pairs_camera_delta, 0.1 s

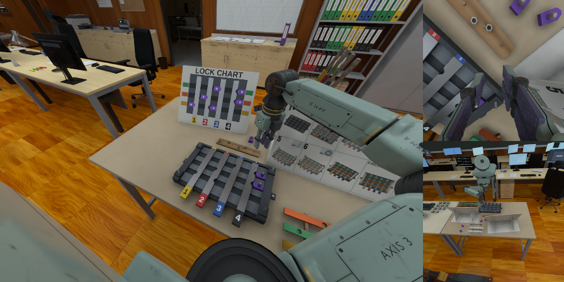R 205 10 582, 0 74 68, 94 -23 26, 28. Base. Camera 515, 0 -73 -68

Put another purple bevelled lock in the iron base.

position x=+19 y=-40 z=+46 rotation rx=+0.5 ry=+8.4 rz=+7.2 | base forward=+0 left=+0 turn_left=+0.0
